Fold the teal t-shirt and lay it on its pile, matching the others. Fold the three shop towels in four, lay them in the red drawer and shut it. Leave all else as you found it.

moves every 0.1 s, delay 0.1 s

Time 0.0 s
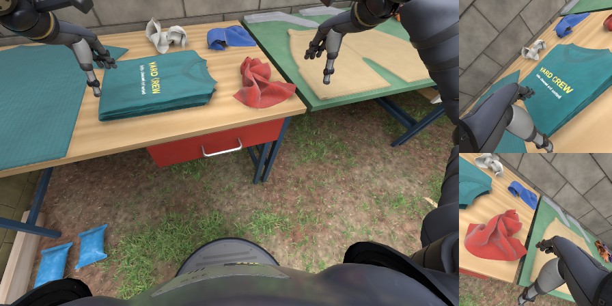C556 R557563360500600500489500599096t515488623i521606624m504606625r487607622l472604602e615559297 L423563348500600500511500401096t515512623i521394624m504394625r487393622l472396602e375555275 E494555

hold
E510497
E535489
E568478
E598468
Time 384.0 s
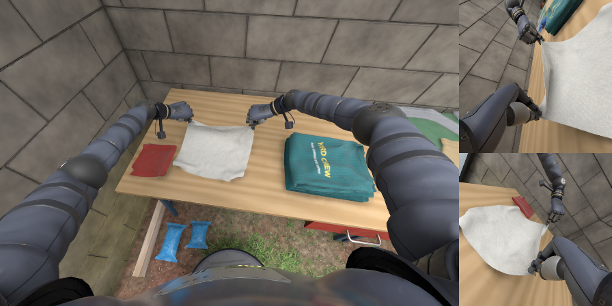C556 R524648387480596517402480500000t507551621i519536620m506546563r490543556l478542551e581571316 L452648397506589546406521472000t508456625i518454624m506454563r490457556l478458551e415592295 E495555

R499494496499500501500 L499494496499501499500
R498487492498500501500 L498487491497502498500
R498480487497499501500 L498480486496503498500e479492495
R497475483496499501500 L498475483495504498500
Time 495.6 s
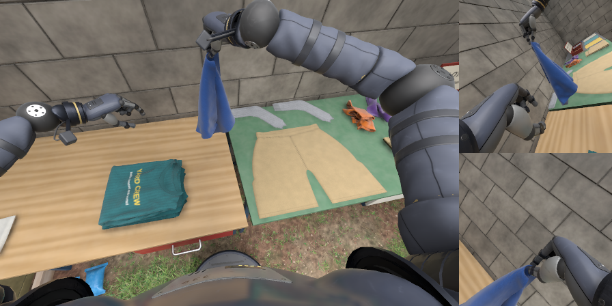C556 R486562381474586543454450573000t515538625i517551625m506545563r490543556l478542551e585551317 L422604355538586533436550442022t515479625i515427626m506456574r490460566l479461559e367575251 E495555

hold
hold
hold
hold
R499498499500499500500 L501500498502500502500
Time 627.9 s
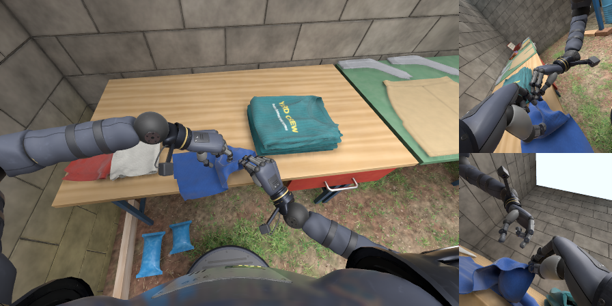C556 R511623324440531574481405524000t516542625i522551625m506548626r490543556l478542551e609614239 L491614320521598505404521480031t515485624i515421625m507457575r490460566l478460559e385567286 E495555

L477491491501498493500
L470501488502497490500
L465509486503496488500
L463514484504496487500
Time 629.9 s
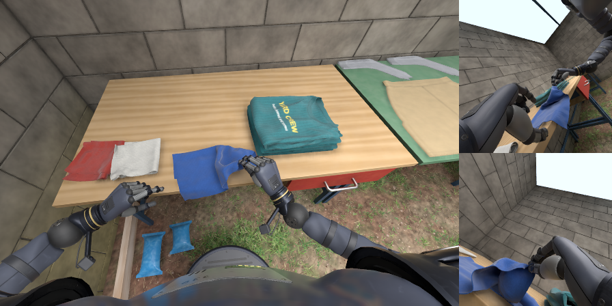C556 R511623324440531574481405524000t516542625i522551625m506548626r490543556l478542551e609614239 L442631297568557546452582469039t515491624i515416625m507457575r490460566l478460559e375589204 E495555

L498516486508490490500e544533468
L501516486508490490500e547531473
L503516486509491490500e549530479
L505517487509491491500e551527484
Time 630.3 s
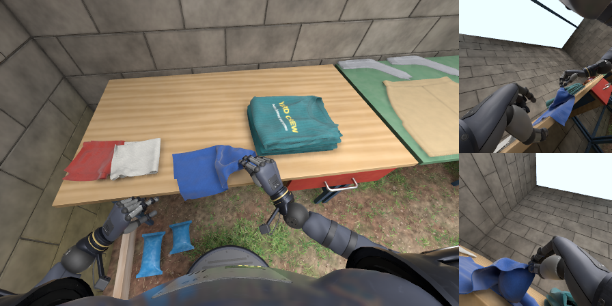C556 R511623324440531574481405524000t516542625i522551625m506548626r490543556l478542551e609614239 L441637291567539562470592474039t515491624i515416625m507457575r490460566l478460559e394603190 E495555

L507516488508491492500e550524489
L509514489508492492500e547520493
L510512491507494493500e540516497
L508509494504496495500e530511500
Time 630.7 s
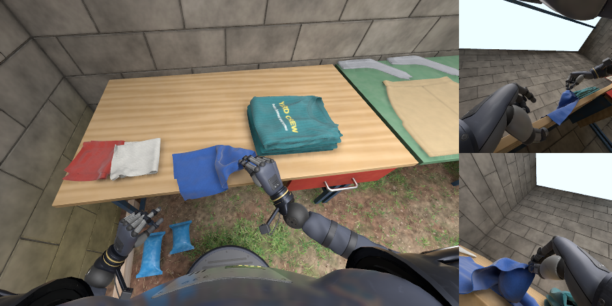C556 R511623324440531574481405524000t516542625i522551625m506548626r490543556l478542551e609614239 L444643286562522575485598484039t515491624i515416625m507457575r490460566l478460559e416614184 E495555

L505505497502497497500e519506500
L502502499
hold
L500500500
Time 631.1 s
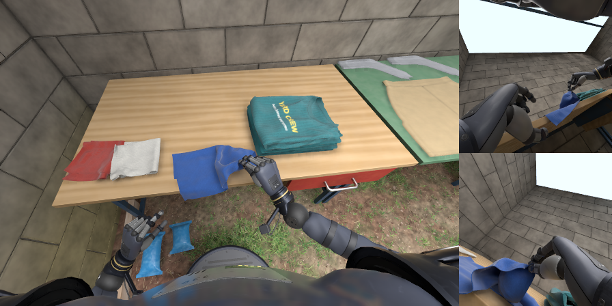C556 R511623324440531574481405524000t516542625i522551625m506548626r490543556l478542551e609614239 L446645285560517578489598486039t515491624i515416625m507457575r490460566l478460559e425617184 E495555

hold
Li500499500
Lt500504501i501494501m499499509
Lt500512501i504490501m498493529
Lt500518500i506483500m499466546
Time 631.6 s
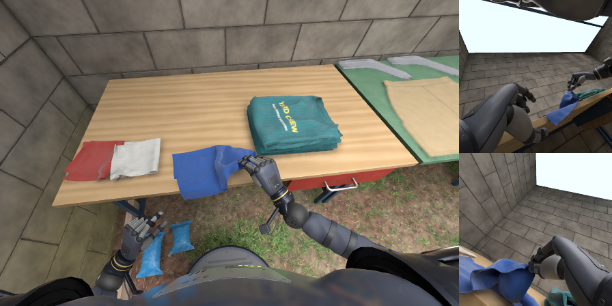C556 R511623324440531574481405524000t516542625i522551625m506548626r490543556l478542551e609614239 L446645285560517578489598486041t515492624i515414625m506457577r490460566l478460559e425617184 E495555

Lt500516498i506485498m500446538
Li505490498m502451519
Lm502469503
Lm501486500
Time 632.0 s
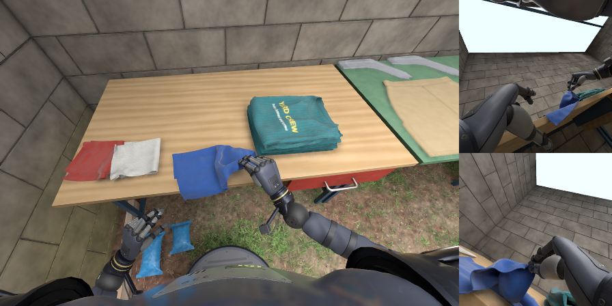C556 R511623324440531574481405524000t516542625i522551625m506548626r490543556l478542551e609614239 L446645285560517578489598486093t515511623i522397625m506408625r490460566l478460559e425617184 E495555

hold
hold
L500500500501500500500t500497501i500501501m500501500
L501502501502499499500t500487501i500509501m500509500
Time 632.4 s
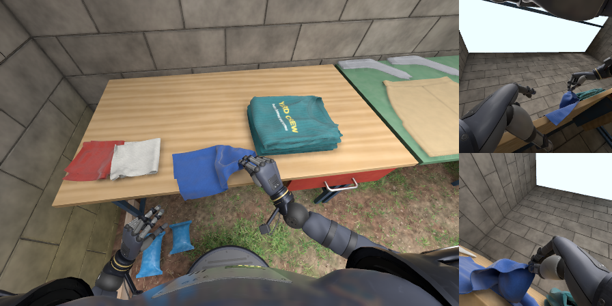C556 R511623324440531574481405524000t516542625i522551625m506548626r490543556l478542551e609614239 L446645285560517578489598486096t515512623i524394624m506394625r490460566l478460559e425617184 E495555

L503504502504498498500t500485501i500513501m500512500e515509508
L506506503507498496500t500488500i500513500m500512500e523513513
L507508505508497494500t500490500i500512500m500512500e522515518
L508509506509497494500t500487500i500512500m500512500
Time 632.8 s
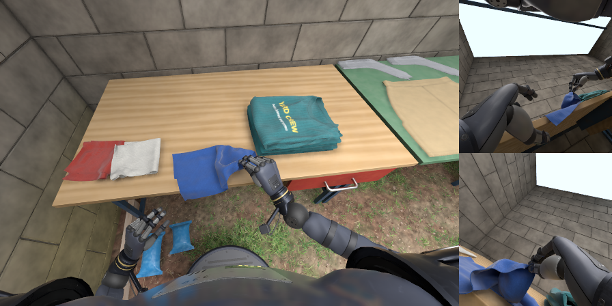C556 R511623324440531574481405524000t516542625i522551625m506548626r490543556l478542551e609614239 L447646286559510580493599492075t515497624i524408625m506406625r490460566l478460559e431620187 E495555

L508509506509497494500t500486500i500513500m500512500
L507508505509497494500t500488500i500512500m500512500
L507508505509497494500t500496500i500503500
L508508505509497494500t501494499i500503500m500504499r500500499
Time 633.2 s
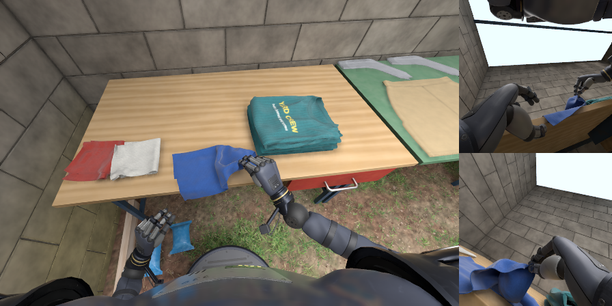C556 R511623324440531574481405524000t516542625i522551625m506548626r490543556l478542551e609614239 L450649288555493583503600506045t515482625i524423625m506421626r490460566l478460559e438626196 E495555

L508509506509497495500t500499500i500503500m500503500r500500501
L508509506509497495500t500495499m500504499r500499500
L508508506509497494500t501483496i499509498m500510497r500499498l501500498
L507507505508497494500t500497500i500502500m500502500r500500499l501500500
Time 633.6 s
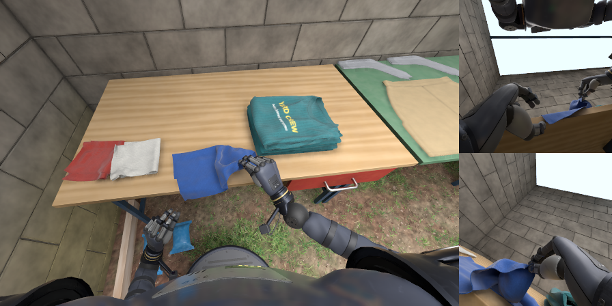C556 R511623324440531574481405524000t516542625i522551625m506548626r490543556l478542551e609614239 L454653290550477584511597521036t515478624i524427625m506427625r490460566l478460559e442630208 E495555

L506506505507497496500t501491498i500506499m500504499r500500498l501500499
L504505504505498497500t499509502i501497501m500496502r500500501l500500501e495503519
L503503502504499498500e489502512
Li500496501
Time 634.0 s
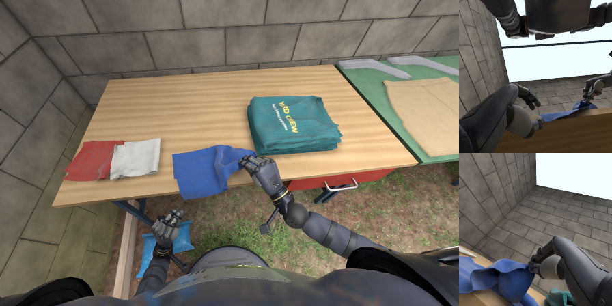C556 R511623324440531574481405524000t516542625i522551625m506548626r490543556l478542551e609614239 L456655292544464582517593532022t516469623i524433625m506432624r490459564l479460558e443633219 E495555

Lm500499500
L500500500
hold
hold
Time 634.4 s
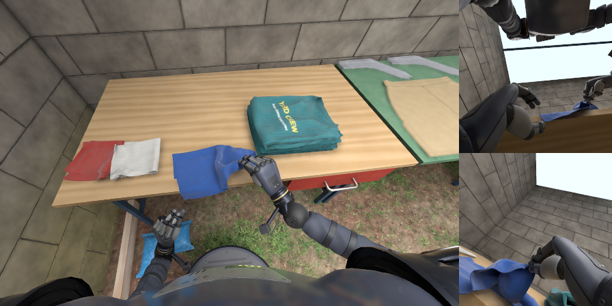C556 R511623324440531574481405524000t516542625i522551625m506548626r490543556l478542551e609614239 L456655292543463582517593533033t514477624i524429626m506428625r490459565l479460559e442633220 E495555

L501499502
L502499504
L504498507e507500505
L505496509e510500505
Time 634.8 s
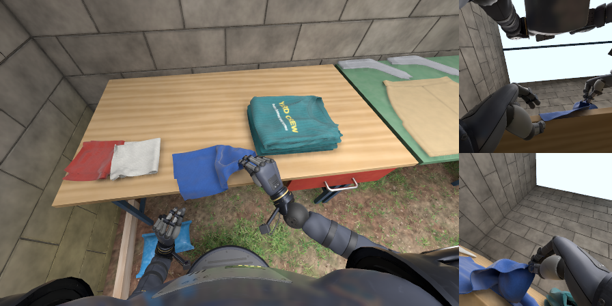C556 R511623324440531574481405524000t516542625i522551625m506548626r490543556l478542551e609614239 L457655294543463582517593533033t514477624i524429626m506428625r490459565l479460559e442633221 E495555

L505495509
L505496509
L505497509
L505496509
